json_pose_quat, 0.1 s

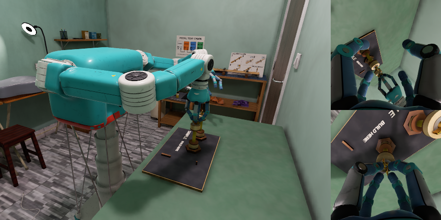R 473 -25 160, 0 0 -100, 100 6 0, 15, tips 0 -14 123, 15 0 123, 0 14 124, -15 0 123. L 489 253 209, 49 -49 -72, 81 55 18, 77, tips 0 45 123, 45 0 123, 0 -45 123, -44 0 123. Base. Camera 603 -717 469, -33 87 -37, 93 37 3
{"right": {"position": [0.473, -0.025, 0.160], "rotation": [0.000, 0.686, 0.727, 0.002], "gripper": 0.015, "thumb": [0.000, -0.014, 0.123], "index": [0.015, 0.000, 0.123], "middle": [0.000, 0.014, 0.124], "ring": [-0.015, 0.000, 0.123]}, "left": {"position": [0.489, 0.253, 0.209], "rotation": [0.364, 0.463, 0.802, -0.097], "gripper": 0.077, "thumb": [0.000, 0.045, 0.123], "index": [0.045, 0.000, 0.123], "middle": [0.000, -0.045, 0.123], "ring": [-0.044, 0.000, 0.123]}, "base": [0.000, 0.000, 0.000]}

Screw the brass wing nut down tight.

{"right": {"position": [0.472, -0.024, 0.152], "rotation": [0.000, 0.673, 0.739, 0.002]}, "left": {"position": [0.488, 0.252, 0.209], "thumb": [0.000, 0.045, 0.124], "index": [0.046, 0.000, 0.123]}}
